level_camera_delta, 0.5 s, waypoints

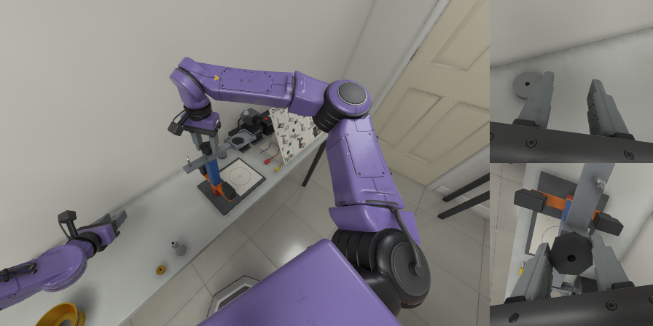R -122 366 389, 0 100 0, -96 0 29, 45. L -447 544 230, -19 57 80, 97 0 23, 41. Base. Camera 664, 0 75 66, 100 0 0

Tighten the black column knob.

R499499500500629500490 L499500500 B500500500
